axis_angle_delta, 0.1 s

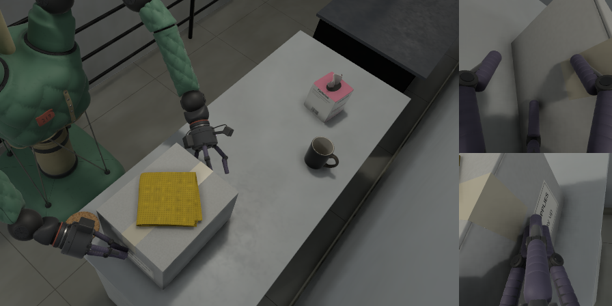R 751 -211 104, 80 49 -35, 52 -85 0, 8. L 763 138 91, 80 -48 -36, 13 -44 89, 87. Camera 1076 -389 1124, -26 50 -83, 77 63 14

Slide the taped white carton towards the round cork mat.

right position: -1.0 -4.4 1.1; rotation: 0.91 -0.02 0.42 0.4; gripper: 3.4
left position: -0.3 2.5 0.4; rotation: 0.65 -0.18 -0.74 0.2; gripper: 10.2
